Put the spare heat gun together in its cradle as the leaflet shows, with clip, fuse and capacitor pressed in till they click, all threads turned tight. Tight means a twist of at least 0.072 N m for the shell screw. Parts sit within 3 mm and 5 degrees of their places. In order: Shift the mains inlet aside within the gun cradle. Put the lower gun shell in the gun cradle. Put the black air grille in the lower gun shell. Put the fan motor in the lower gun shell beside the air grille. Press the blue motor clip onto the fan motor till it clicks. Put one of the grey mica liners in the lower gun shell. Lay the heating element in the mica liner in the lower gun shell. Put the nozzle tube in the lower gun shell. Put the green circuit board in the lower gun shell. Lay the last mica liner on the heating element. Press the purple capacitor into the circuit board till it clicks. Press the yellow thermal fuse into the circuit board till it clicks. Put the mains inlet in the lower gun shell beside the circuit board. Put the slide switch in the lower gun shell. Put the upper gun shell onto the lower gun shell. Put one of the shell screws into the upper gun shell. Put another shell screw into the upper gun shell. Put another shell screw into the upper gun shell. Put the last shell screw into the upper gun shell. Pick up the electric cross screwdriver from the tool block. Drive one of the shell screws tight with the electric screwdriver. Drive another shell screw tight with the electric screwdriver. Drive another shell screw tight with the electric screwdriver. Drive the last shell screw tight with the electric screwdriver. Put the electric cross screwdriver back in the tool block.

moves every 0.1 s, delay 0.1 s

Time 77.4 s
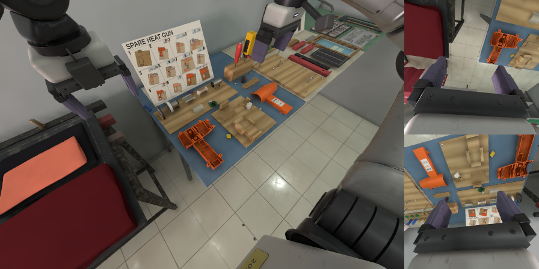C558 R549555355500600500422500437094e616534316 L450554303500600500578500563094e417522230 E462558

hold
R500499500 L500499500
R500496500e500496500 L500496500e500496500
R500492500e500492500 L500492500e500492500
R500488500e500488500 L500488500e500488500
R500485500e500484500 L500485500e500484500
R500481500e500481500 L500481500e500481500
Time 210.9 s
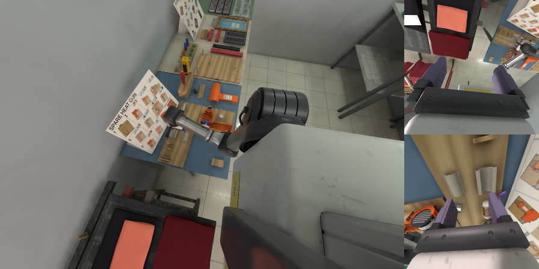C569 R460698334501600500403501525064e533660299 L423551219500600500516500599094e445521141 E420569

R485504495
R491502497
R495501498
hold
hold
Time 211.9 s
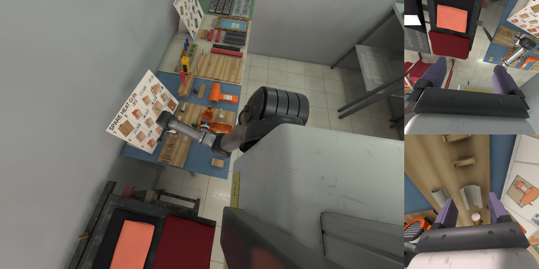C569 R452704331501600500403501525059e526660297 L423551219500600500516500599094e445521141 E420569

R500511500
R500510500
R500507500
R500504500
R499502500
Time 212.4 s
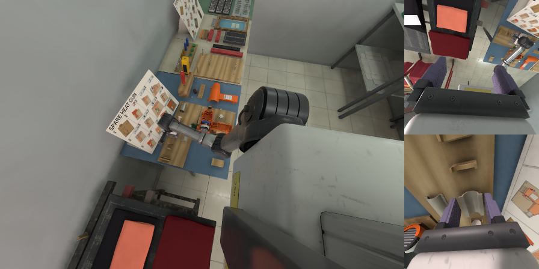C569 R452709331500600500403500525050e526660297 L423551219500600500516500599094e445521141 E420569

R500501500
R500500500
R500500500500500500490
hold
hold
hold
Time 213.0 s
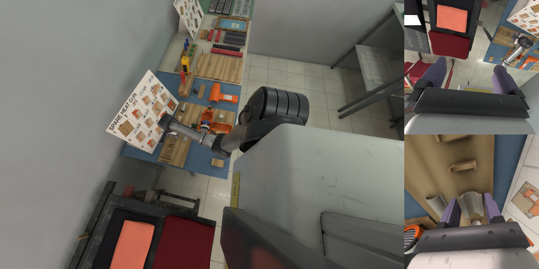C569 R452709331500600500403500525045e526660297 L423551219500600500516500599094e445521141 E420569

hold
hold
R500491500
R501481501
R506473504e507501505
R515470508
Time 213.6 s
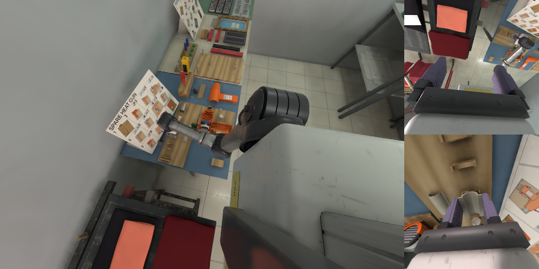C569 R452705331500600500403500525042e526660297 L423551219500600500516500599094e445521141 E420569

R529478515
R540487521
R547492524500499500500
R547492525
R546493524
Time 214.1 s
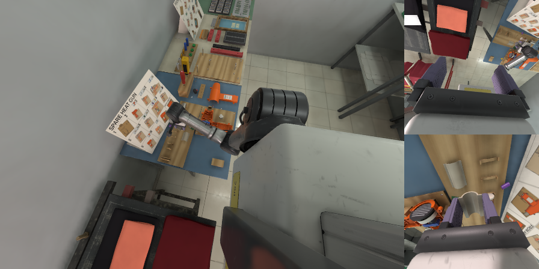C569 R468695340500600500403500524042e540660301 L423551219500600500516500599094e445521141 E420569

R546494524500499499500
R547496524
R547496524500499500500
R545497524e536490508
R543499523
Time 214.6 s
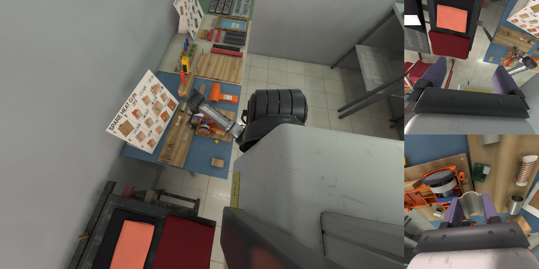C569 R494691353500600500403500523042e559657305 L423551219500600500516500599094e445521141 E420569

R532507517
R519516509
R508518504
R502515502
R500511500
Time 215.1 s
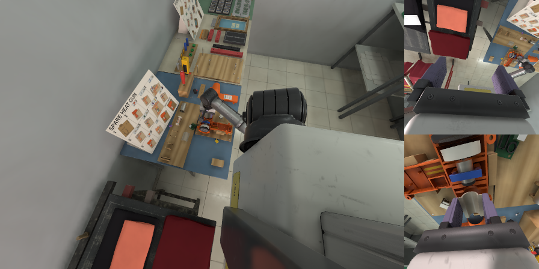C569 R508696361500600500403500522042e569654307 L423551219500600500516500599094e445521141 E420569

R500506499
R500503500
R500501500
hold
R500500500500499500500
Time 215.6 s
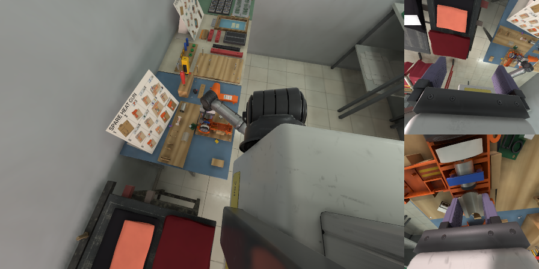C569 R508700361500600500403500522042e569654306 L423551219500600500516500599094e445521141 E420569

hold
hold
hold
R500502499
R499504499
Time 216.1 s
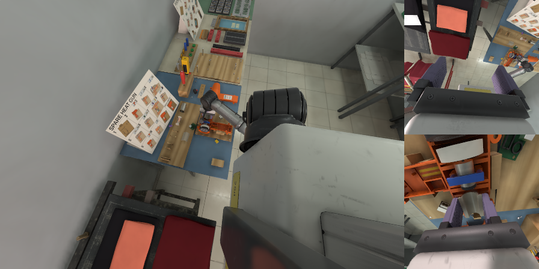C569 R508700361500600500402500521042e569654306 L423551219500600500516500599094e445521141 E420569

R499505499500500499500
R500505500
R500504500
R500503500
hold
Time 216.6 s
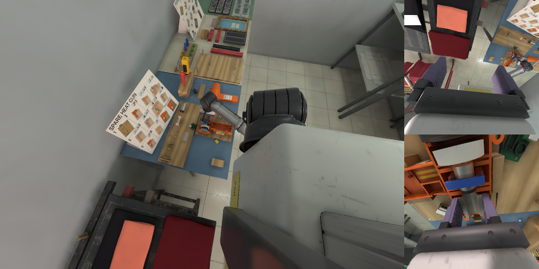C569 R508702361501600500402501521042e569655306 L423551219500600500516500599094e445521141 E420569

R500501500
hold
hold
R500500500500500500507
hold
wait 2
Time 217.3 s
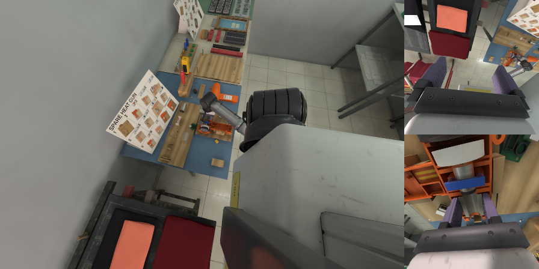C569 R508703361501600500402501521048e569655306 L423551219500600500516500599094e445521141 E420569

hold
hold
R499485500
R495473499500500500497
R477477499
R458489497500501500500
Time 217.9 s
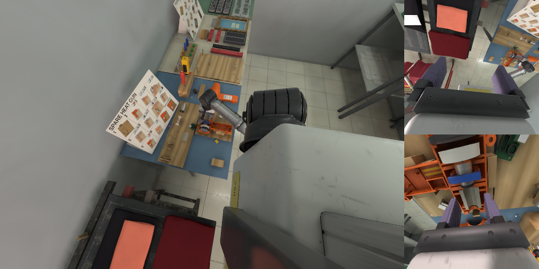C569 R506696361501600500402501522049e568654307 L423551219500600500516500599094e445521141 E420569

R446498496
R445503496500501500500
R445506496500502501500
R446507495
R451508495500501500500
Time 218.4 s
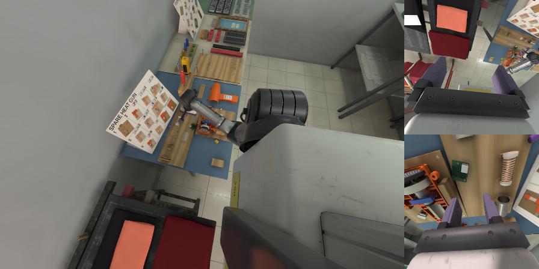C569 R477696358500600500403500524046e546658311 L423551219500600500516500599094e445521141 E420569

R458507496500501500500e466498506
R469506498
R480504499
R488502499
R493501499
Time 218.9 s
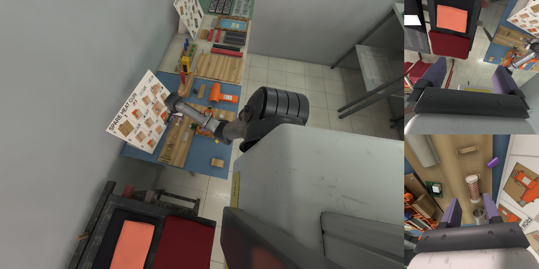C569 R460699356501600500403501525046e529657313 L423551219500600500516500599094e445521141 E420569

hold
hold
hold
R500508499500500500486
R500516499
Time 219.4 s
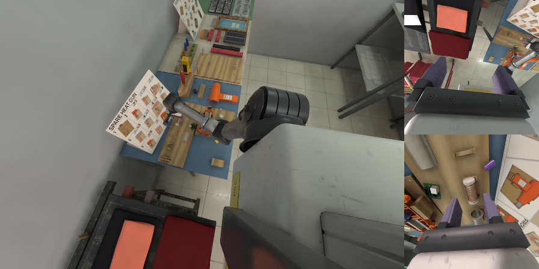C569 R458700356500600500403500525046e528657313 L423551219500600500516500599094e445521141 E420569

R500517499
R501514499500500501500
R500511500
R500509500
R500507500
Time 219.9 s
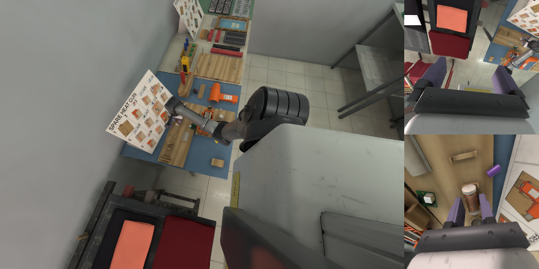C569 R459708356500600500403500525032e528657312 L423551219500600500516500599094e445521141 E420569

R500505500
hold
hold
R500500500500500500490
hold
hold
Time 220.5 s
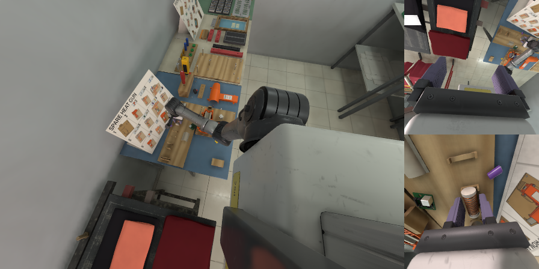C569 R458709356500600500403500525031e527657312 L423551219500600500516500599094e445521141 E420569

hold
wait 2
R500500500500500500497
R500495500
R500486500
R506478501
